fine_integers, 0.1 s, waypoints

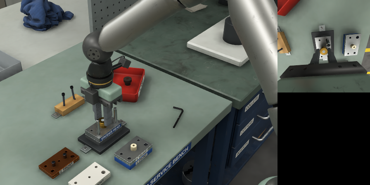R 576 10 67, 0 0 -100, -100 1 0, 27. Camera -35 583 741, 53 -63 -58, -77 -64 0
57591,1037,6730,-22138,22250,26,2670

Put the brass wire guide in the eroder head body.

57593,1043,6130,-22193,22266,-13,1496
